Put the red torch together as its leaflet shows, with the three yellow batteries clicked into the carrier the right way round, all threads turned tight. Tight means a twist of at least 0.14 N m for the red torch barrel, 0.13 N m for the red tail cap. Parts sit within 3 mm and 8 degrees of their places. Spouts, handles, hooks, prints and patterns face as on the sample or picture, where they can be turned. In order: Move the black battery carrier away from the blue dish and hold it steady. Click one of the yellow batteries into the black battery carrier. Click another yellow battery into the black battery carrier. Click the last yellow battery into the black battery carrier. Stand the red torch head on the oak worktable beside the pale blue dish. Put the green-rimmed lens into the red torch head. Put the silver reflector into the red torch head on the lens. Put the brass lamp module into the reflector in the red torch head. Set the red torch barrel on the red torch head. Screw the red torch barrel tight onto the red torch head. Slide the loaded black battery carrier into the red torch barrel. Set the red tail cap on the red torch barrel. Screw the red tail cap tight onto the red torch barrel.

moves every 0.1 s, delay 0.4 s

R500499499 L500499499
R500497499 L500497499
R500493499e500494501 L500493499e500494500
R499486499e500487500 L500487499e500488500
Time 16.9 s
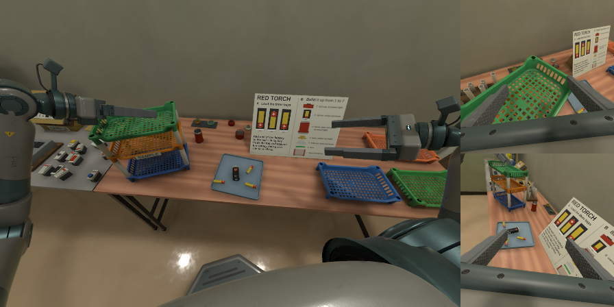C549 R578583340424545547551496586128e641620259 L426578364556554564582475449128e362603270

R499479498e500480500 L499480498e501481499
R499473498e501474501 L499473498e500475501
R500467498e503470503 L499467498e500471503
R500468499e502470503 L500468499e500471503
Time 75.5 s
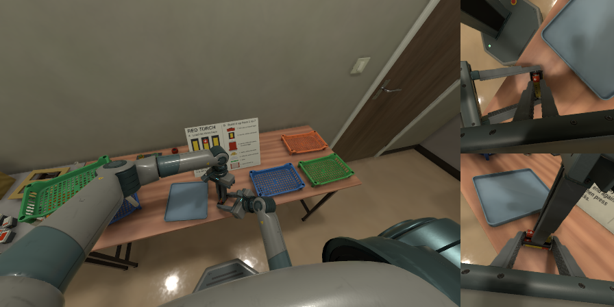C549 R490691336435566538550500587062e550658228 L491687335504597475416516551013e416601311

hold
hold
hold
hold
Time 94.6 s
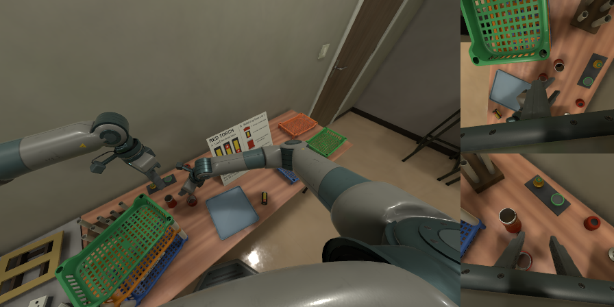C549 R435678351440579513526504597055e560607341 L437630321516599495416516551000e355567279

R477506522505496513500
R486504514503498508500
R494503507502499505500
hold
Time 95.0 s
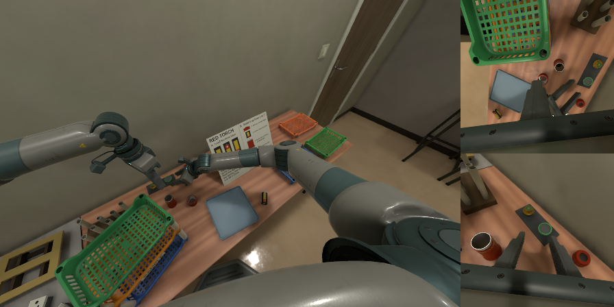C549 R423678362424564512517501599055e554608341 L437630321516599495416516551000e355566279

R500500500
hold
hold
hold
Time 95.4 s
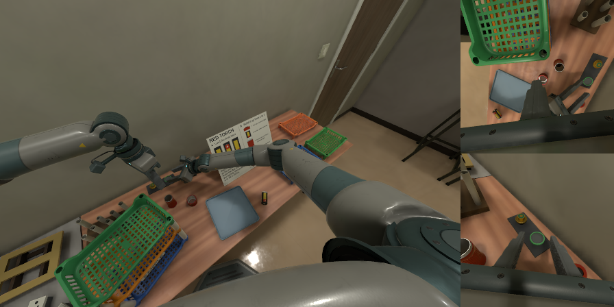C549 R419680366419558512514500599055e550607341 L437630321516599495416516551000e356566279

hold
hold
R501498497
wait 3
R496503499
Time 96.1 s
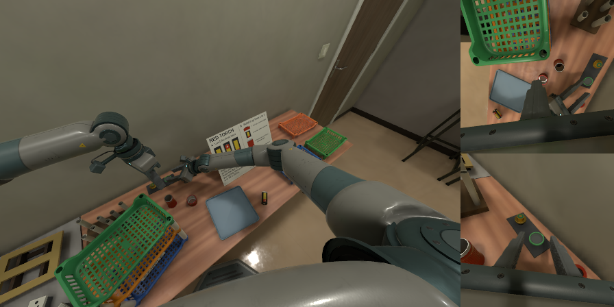C549 R419680366419557512514500599055e550607341 L437630321516599495416516551000e356566279

R491508501
R487511502
R487512502
R487511501
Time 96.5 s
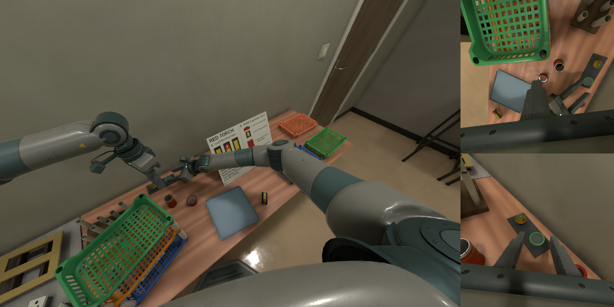C549 R418681366419557512514500599055e549607341 L437630321516599495416516551000e355566279

R489510500500501500500
R493507500
R495505499
hold
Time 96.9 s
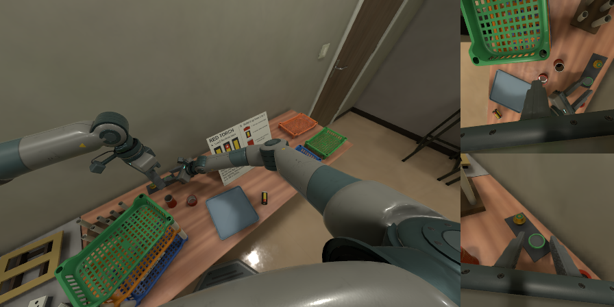C549 R413685367419557512514500599055e541605341 L437630321516599495416516551000e356566279

hold
hold
R502498498
hold
